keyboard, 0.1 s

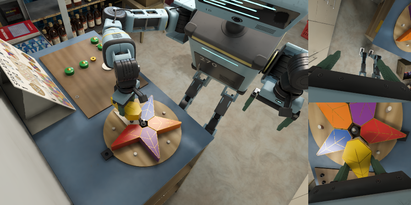R -46 691 501, 0 100 0, -49 1 -87, 58. L 412 546 387, 0 100 0, -80 0 60, 110. Base. Camera 784, 7 79 61, 100 -9 0

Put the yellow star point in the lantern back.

R> f3 x10
